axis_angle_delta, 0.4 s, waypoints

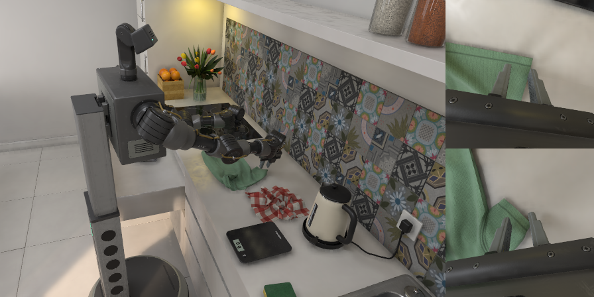R 698 -76 397, 4 34 -94, 99 -13 0, 30. L 649 175 394, 0 0 -100, 99 -13 0, 30. Base. Camera -219 -1240 1323, 43 75 -50, 88 -46 6

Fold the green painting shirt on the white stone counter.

right position: -0.4 0.1 -2.2; rotation: -0.99 -0.10 -0.06 0.8
left position: -0.1 0.1 -2.3; rotation: -0.04 -1.00 -0.05 0.2
base: 0.0 0.0 0.0
